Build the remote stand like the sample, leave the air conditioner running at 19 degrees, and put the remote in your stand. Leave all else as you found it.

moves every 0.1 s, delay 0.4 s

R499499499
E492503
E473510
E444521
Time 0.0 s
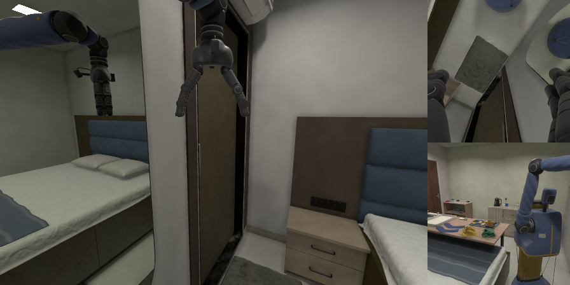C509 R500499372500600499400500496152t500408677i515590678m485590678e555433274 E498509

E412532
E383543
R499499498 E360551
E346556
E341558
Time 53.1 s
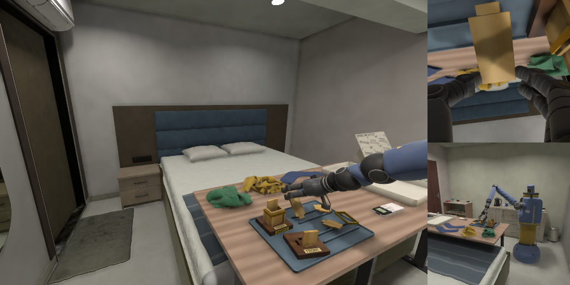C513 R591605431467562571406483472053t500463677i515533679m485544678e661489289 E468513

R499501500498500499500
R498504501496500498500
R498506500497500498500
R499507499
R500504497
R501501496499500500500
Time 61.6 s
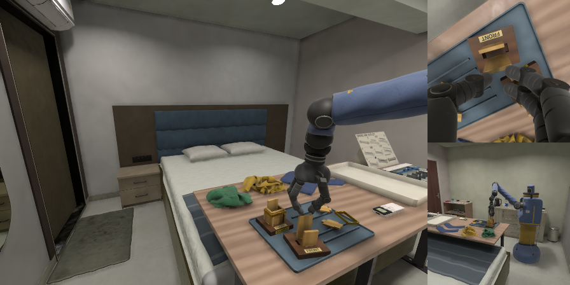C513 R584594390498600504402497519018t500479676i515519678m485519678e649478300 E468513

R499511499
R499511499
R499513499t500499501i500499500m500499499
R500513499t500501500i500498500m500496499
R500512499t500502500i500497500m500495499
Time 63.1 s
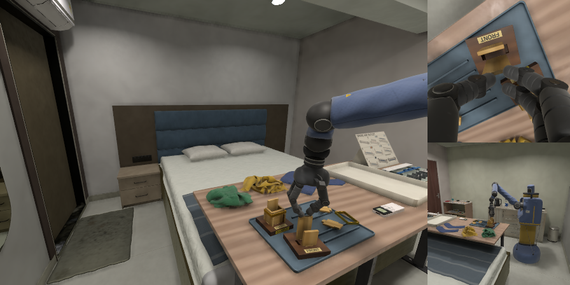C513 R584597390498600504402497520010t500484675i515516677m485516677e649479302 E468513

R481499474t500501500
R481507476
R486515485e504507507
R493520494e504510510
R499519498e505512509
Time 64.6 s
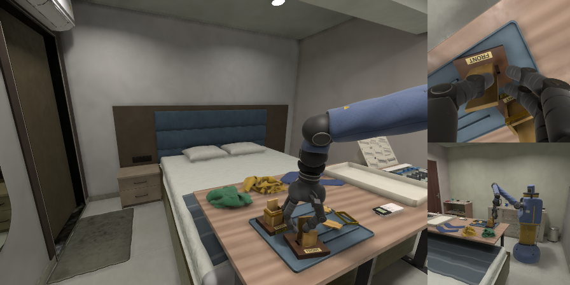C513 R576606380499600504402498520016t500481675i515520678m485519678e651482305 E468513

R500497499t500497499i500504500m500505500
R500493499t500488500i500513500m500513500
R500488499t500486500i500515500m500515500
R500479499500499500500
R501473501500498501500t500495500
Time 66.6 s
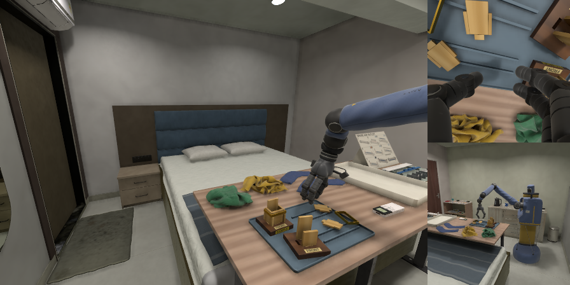C513 R610602424480598505422487438050t500463676i515536678m485535678e649485313 E468513

R504517506503497500500
R501513501
R500507499501500500500
R499502499
hold
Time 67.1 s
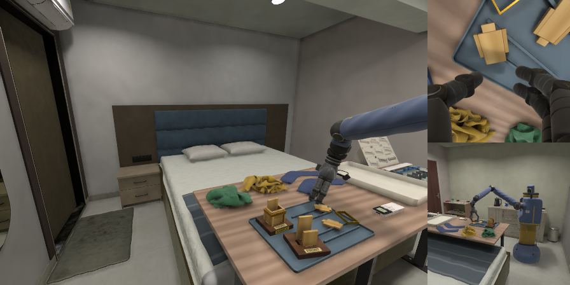C513 R623613441474596505448490415050t500463676i515536678m485535678e646492326 E468513

hold
hold
R499499497
R499501496500501499500
R499503496
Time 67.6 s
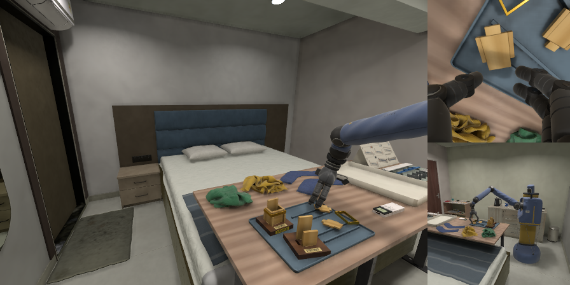C513 R624618442473596506448491415050t500463676i515536678m485535678e647495327 E468513

R499504497
R499506498
R500508499
R500508499
R499505498
R499502498
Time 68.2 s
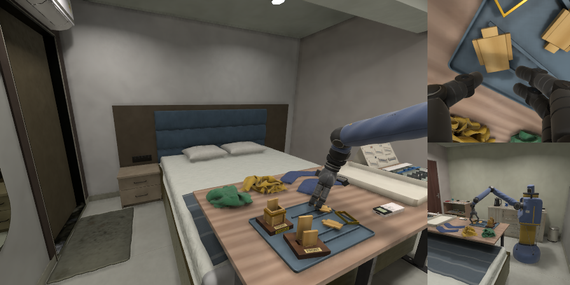C513 R624620441474596507448492415050t500463676i515536678m485535678e648495327 E468513

R500500499
hold
hold
hold
Rt500509500i500489500m500509500
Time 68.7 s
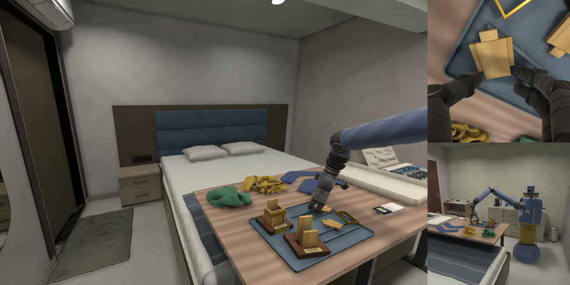C513 R623624441474596506448492415050t500463676i515536678m485535678e649497328 E468513

hold
Ri500489500
Ri500492500
Rt500505500i500488499
Rt500508499i500487498
Rt500510499i500485497
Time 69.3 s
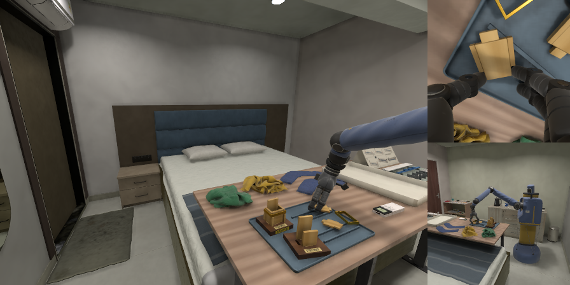C513 R624624441474596507448492415043t500470677i515528678m485542678e649497328 E468513

Rt500512497i500483494
Rt500514496
Rt500515494
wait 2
R499496498
R499492498
R499487498502503500500
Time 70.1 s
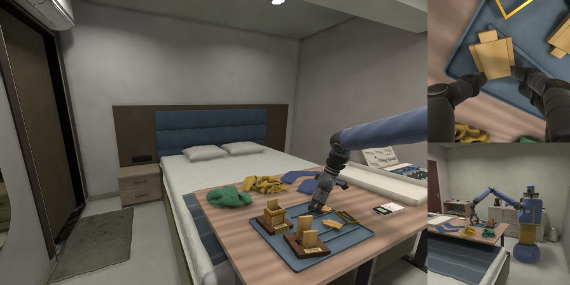C513 R624624441474596506448492415042t500471677i515527679m485544678e649497328 E468513

R499484498505506501500
R500486496508509503500e516502476
R500491495509511505500e517501471
R499493495510512506500e516501470
R498493496511513506500e515500469
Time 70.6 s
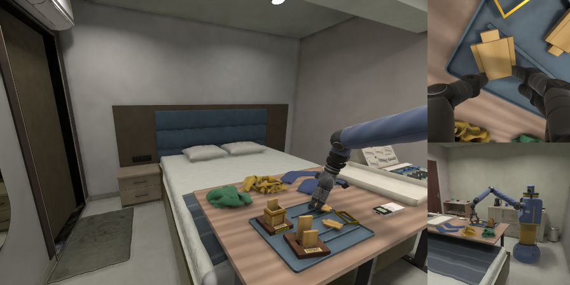C513 R623622441474596508446493416041t500473676i515528680m485544678e649496326 E468513

R499491495514517509500e515498462
R498490494517520513500e514496458
R498489492519521517500e511495460
R498489492521521521500e508496466
R498489492522521524500e507501476
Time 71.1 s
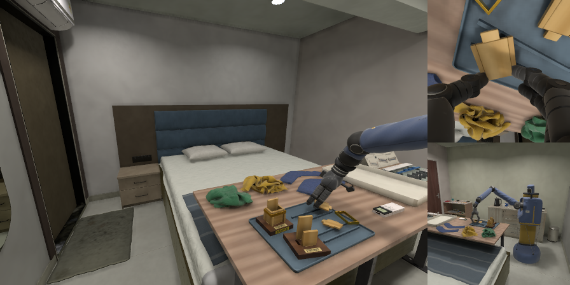C513 R623617440471591529430500428041t500473676i515528680m485544678e657495310 E468513

R498490492521519525500e509508487
R498492493518515523500e511516498
R499496495513509517500e513521501
R499500497508504509500
R499502499
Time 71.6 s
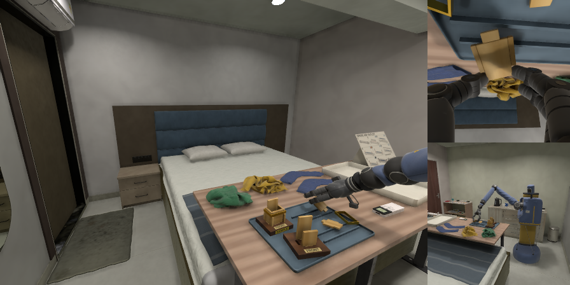C513 R621612439464563569409492460041t500473676i515528680m485544678e661490291 E468513

R499501499501500501500
hold
hold
R500503502499498500500
R501507504498496501500
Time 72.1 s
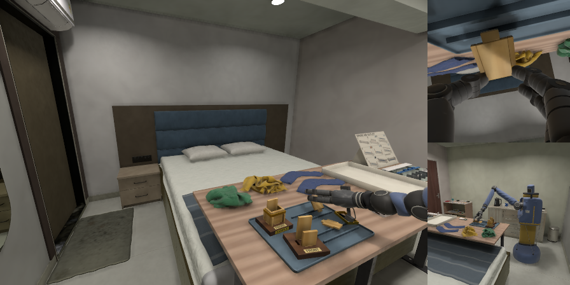C513 R621610437463539584407475471041t500473676i515528680m485544678e665497289 E468513

R501508503498497501500
R500507500
R500503497
R501500496499500499500
R501496496492500496500
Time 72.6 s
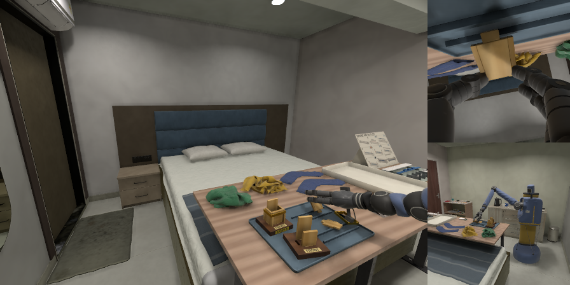C513 R621612438460540583409474469041t500473676i515528680m485544678e666498291 E468513

R500493497484500493500
R500491496478500491500
R500491496475500490500
R501492496472500488500e467467523
R501494495471500488500e478484525
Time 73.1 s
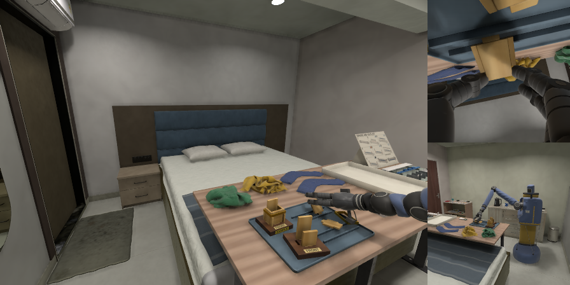C513 R621614438460545580409474469041t500473676i515528680m485544678e665496291 E468513

R502494495471500488500e484496531
R502495495471500488500e484502542
R500497495473501489500e481505549
R499498495477501490500e479505549
R500499495481500492500e478505546
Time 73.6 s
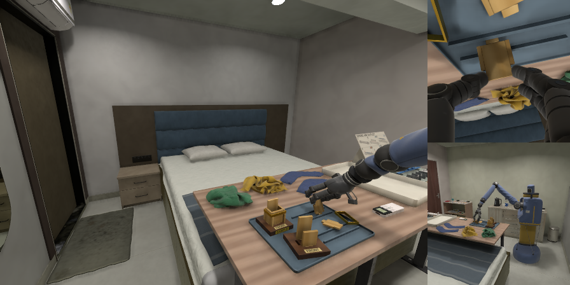C513 R623612435473582550404481480041t500473676i515528680m485544678e649478299 E468513

R500500495483499493500e476506546
R501500496483500493500e472507548
R500499497485500494500e473506543
R499494498492500496500
R500486497
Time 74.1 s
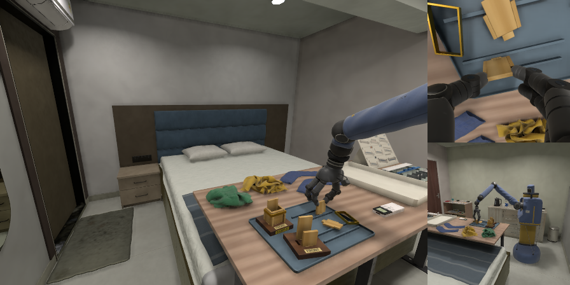C513 R624612431490599510401492487041t500473676i515528680m485544678e639478318 E468513

R500473496500501499500
R496464494500504499500
R489461490500509498500
R482460483501516498500
R474457475502524497500
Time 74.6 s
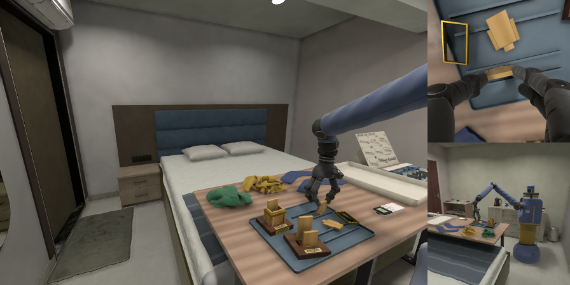C513 R625610430499600491401498487041t500473676i515528680m485544678e629478331 E468513

R468458468502531496500
R463460465503534496500e508490469
R462465464503536497500e509493470
R462472463503537497500e510497474
R462480463503536497500e512500479
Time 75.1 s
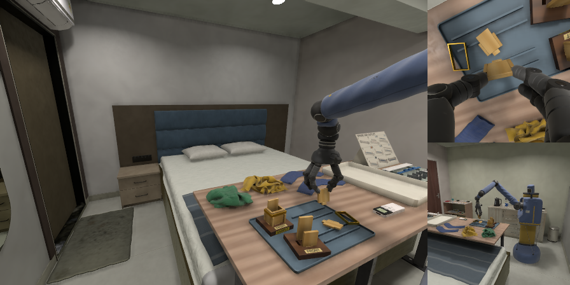C513 R620592424500600493400501506041t500473676i515528680m485544678e629469320 E468513

R462488464504535498500e513504484
R463495465504535499500e509502486
R465502467504533499500e505500489
R465507468505532500500e507503493
R466515468505531500500
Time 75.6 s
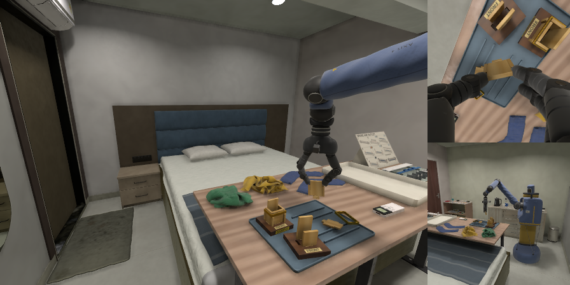C513 R599573404506600499429505570041t500473676i515528680m485544678e634464303 E468513

R469522470505530500500
R476532477504525501500
R485540485502518501500
R494543493501510501500
R500540499501504501500e513523520
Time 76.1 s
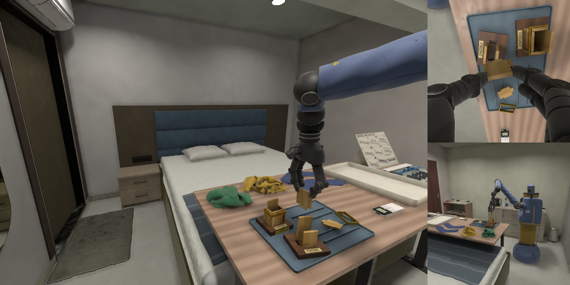C513 R581576387510599504482497598041t500473676i515528680m485544678e638465298 E468513

R503531502e511519515
R504522502e509515511
R502513500e507511507
R501506500e504507504
R500501499e503504502
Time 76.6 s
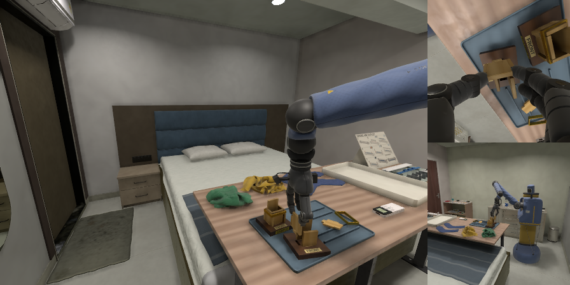C513 R574597381512599506511493599041t500473676i515528680m485544678e642474308 E468513

Re503503501
hold
hold
R504500499501500500500
R508501499502499500500
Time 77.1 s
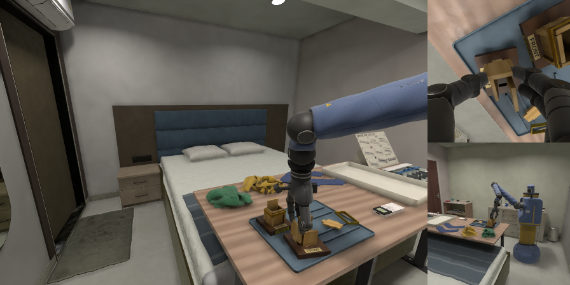C513 R576604382512599506511493599041t500473676i515528680m485544678e644478311 E468513

R508502499502499500500
R505502499502499500500
R501502499
R500502499
R500503499
R500504499
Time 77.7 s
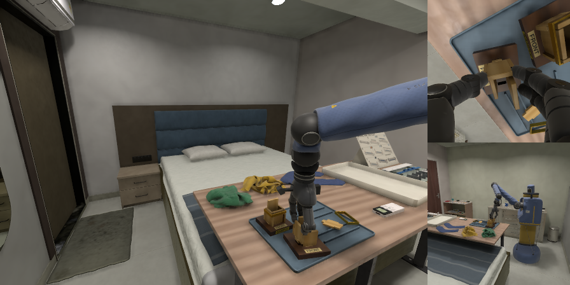C513 R578605382511599508510491599041t500473676i515528680m485544678e646480309 E468513

R500504499
R500505499
hold
R500504499
Rt500498501i500491498
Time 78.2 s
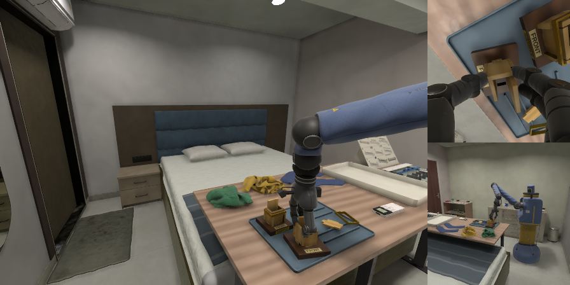C513 R579607382511599509510490599041t500473676i515529680m485544678e648481310 E468513

Rt500496502i500486496
Rt500495503i500483495
R500505499499500503500t500498503i500483495
R501508500498499505500t500503502i500483495
R502510501497499506500t500510499
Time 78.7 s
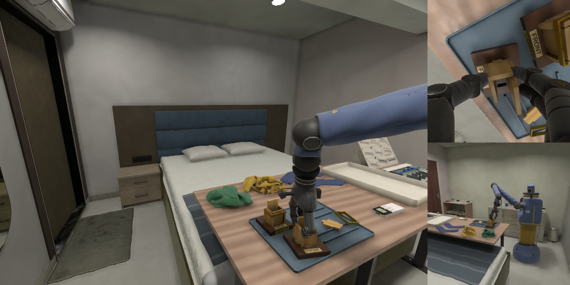C513 R579608382511599509510490599041t500473676i515529679m485544678e648482311 E468513

R502512501497499506500
R501514500
R500514499t500508496i500498500
R499515499t500512494i500496500
R499517499t500513494i500492500
